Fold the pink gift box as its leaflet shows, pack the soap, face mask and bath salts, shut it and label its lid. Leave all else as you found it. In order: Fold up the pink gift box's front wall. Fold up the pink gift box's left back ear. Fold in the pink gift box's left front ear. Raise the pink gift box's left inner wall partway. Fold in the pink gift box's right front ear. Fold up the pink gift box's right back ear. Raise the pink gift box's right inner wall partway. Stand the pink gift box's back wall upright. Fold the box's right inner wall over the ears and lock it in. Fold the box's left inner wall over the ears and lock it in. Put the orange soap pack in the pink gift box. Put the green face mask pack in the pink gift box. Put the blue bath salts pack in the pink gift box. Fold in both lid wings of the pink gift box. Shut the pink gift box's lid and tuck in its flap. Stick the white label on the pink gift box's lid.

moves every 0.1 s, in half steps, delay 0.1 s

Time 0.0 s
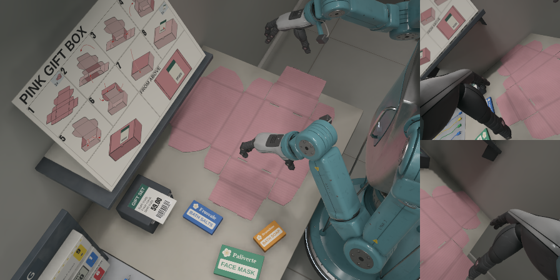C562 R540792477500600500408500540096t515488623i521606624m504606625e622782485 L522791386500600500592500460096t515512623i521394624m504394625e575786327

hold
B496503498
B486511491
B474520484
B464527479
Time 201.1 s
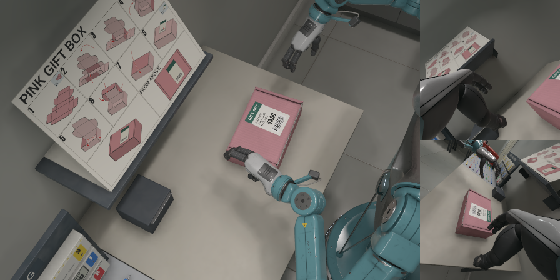C562 R551804471500600500420500440069t515504625i521589625m504589625e634779504 L505804388449577540560564453070t515496624i521411625m504411625e548800285

done
